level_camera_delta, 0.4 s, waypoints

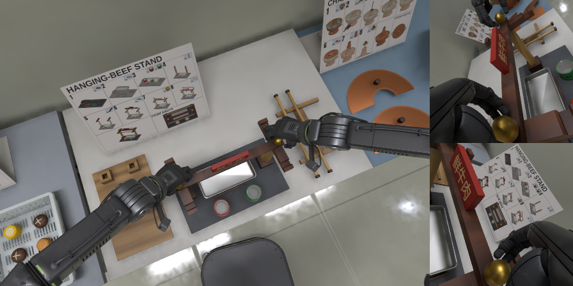R 181 782 236, 2 100 -1, -87 2 50, 36, tips 13 15 105, 20 64 105, 6 64 105, -8 34 53, -18 32 48. L -97 783 114, -2 100 -2, -68 -3 -73, 37, tips 13 -15 104, 20 -63 105, 6 -64 105, -8 -34 52, -18 -33 47. Base. Camera 1047, 0 96 28, 100 0 0

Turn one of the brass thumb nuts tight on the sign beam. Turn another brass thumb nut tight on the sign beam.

R498498503501411503501t499499500i500500500m500500500r500500502l500500501 L502498502504397499501t500500500m500500500r500500503l501500503 B500500500
